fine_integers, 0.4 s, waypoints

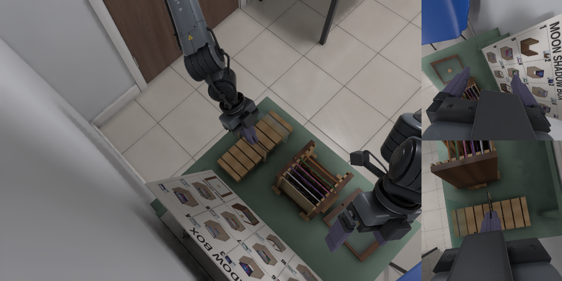R 400 16 103, 0 50 -87, 100 0 0, 3. L 476 362 351, 44 12 -89, 78 -55 31, 94. Base. Camera 668 272 1039, -18 -33 -93, -73 68 -10
39992,1553,10346,-19282,-19275,-5189,275,47608,36224,35057,25817,14291,6905,9400,0,0,0

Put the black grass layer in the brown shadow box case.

39992,1571,10850,-19283,-19293,-5185,0,47615,36236,35064,25816,14293,6907,9400,0,11,2
